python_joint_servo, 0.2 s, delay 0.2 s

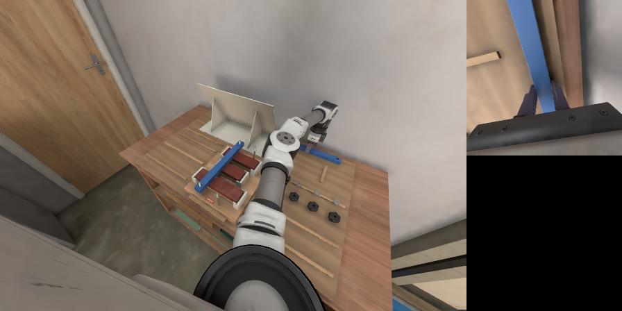R joints -6 90 97 37 85 86 73, 928 -157 28, 0 0 -100, 97 -26 0, 28. Torso joints 618. Base. Camera 246 26 590, 66 22 -72, 32 -95 0
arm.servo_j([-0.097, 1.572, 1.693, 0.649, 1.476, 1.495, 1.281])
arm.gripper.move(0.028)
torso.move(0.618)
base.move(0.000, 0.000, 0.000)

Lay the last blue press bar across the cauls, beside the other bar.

arm.servo_j([-0.193, 1.661, 1.660, 0.835, 1.440, 1.561, 1.101])
arm.gripper.move(0.020)
